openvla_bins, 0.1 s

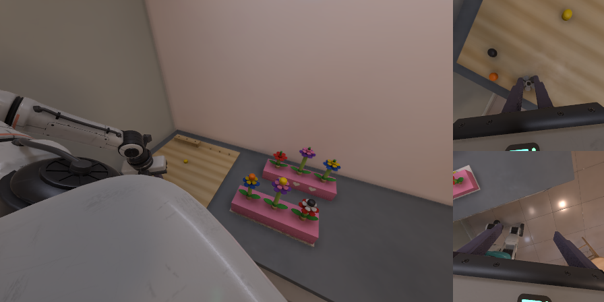R 384 221 66, 0 77 64, 63 50 -60, 128. L -278 142 647, -4 62 78, 98 -13 16, 26. Base. Head 51 40. Camera 552, 0 -77 -64

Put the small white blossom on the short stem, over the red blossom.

128 128 128 128 128 128 255 128 128 128 128 128 128 39 128 128 128 128 128
